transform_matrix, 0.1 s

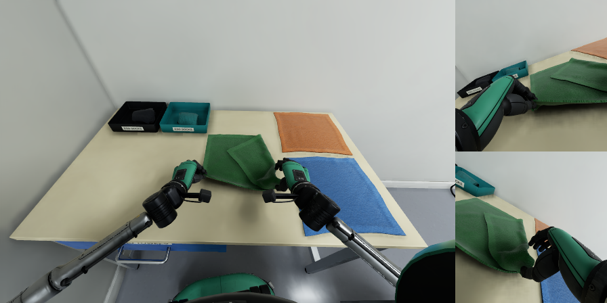R 413 -236 855, 42 3 -91, 88 -26 40, 50, tips 15 14 124, 21 80 125, 4 79 125, -13 80 122, -27 82 109. L 462 24 843, 36 -37 -85, -92 2 -40, 0, tips 15 -46 125, 23 -54 127, 2 -49 126, -12 -47 121, -28 -49 109. Base. Head -8 42. Camera 123 -12 1328, 67 -10 -73, -14 -99 1
right matrix: 0.227 0.880 0.417 0.413 0.965 -0.261 0.026 -0.236 0.132 0.397 -0.908 0.855; gripper: 0.050; thumb: 0.015 0.014 0.124; index: 0.021 0.080 0.125; middle: 0.004 0.079 0.125; ring: -0.013 0.080 0.122; little: -0.027 0.082 0.109
left matrix: -0.168 -0.917 0.361 0.462 -0.927 0.023 -0.374 0.024 0.335 -0.397 -0.854 0.843; gripper: 0.000; thumb: 0.015 -0.046 0.125; index: 0.023 -0.054 0.127; middle: 0.002 -0.049 0.126; ring: -0.012 -0.047 0.121; little: -0.028 -0.049 0.109
base: 0.000 0.000 0.000
head: -0.138 0.732

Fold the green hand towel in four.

right matrix: 0.223 0.883 0.413 0.413 0.966 -0.258 0.029 -0.237 0.132 0.393 -0.910 0.856; ring: -0.013 0.080 0.121
left matrix: -0.168 -0.918 0.360 0.462 -0.927 0.024 -0.374 0.024 0.334 -0.397 -0.855 0.843; thumb: 0.021 -0.088 0.099; index: 0.018 -0.026 0.112; middle: 0.006 -0.035 0.118; little: -0.028 -0.048 0.109
